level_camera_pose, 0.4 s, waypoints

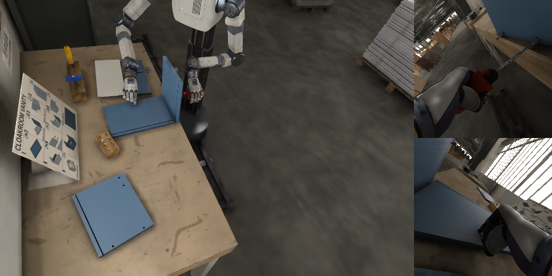R -238 1013 1034, 8 88 -46, 15 -47 -87, 0, tips 21 44 80, 17 47 124, 6 44 75, -10 41 66, -23 39 60. L 78 1071 1180, 0 98 -18, -34 17 92, 2, tips 15 -36 122, 21 -61 123, 5 -46 120, -12 -55 122, -28 -61 108. Base. Camera 1888, 13 76 63, 99 -16 0
R440753509508588454515453413000t500500500i500500500m500500500r500500500l500500500 L519768545500598482466517592002t500500500i500500500m500500500r500500500l500500500 B500500500

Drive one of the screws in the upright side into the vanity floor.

R440759509507590457515456411000t501501500i500493497m500499500r500500501 L517768543501598482466518592000t503479492i500511497m500502498l502503499
